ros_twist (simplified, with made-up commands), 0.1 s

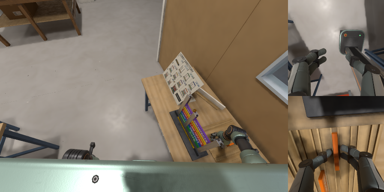R 322 -530 38, 0 0 -100, 95 31 0, 21, tips 0 -20 146, 12 19 146, -12 19 147. L 152 252 241, 0 3 -100, -4 -100 -3, 49, tips 0 34 146, 12 -32 146, -12 -32 146. Base. Camera 121 0 942, 55 1 -83, 2 -100 0

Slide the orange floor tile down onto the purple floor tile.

right_twist: {linear: {x: 0.000, y: 0.000, z: 0.000}, angular: {x: 0.00, y: 0.00, z: 0.00}}
right_gripper: {position: 0.010}
right_thumb: {thumb_x: 0.000, thumb_y: 0.000, thumb_z: 0.000}
right_index: {index_x: 0.000, index_y: 0.000, index_z: 0.000}
right_middle: {middle_x: 0.000, middle_y: 0.000, middle_z: 0.000}
left_twist: {linear: {x: 0.000, y: 0.000, z: 0.000}, angular: {x: 0.00, y: 0.00, z: 0.00}}
left_gripper: {position: 0.050}
left_thumb: {thumb_x: 0.000, thumb_y: 0.000, thumb_z: 0.000}
left_index: {index_x: 0.000, index_y: 0.000, index_z: 0.000}
left_middle: {middle_x: 0.000, middle_y: 0.000, middle_z: 0.000}
cmd_vel: {linear: {x: 0.000, y: 0.000}, angular: {z: 0.00}}
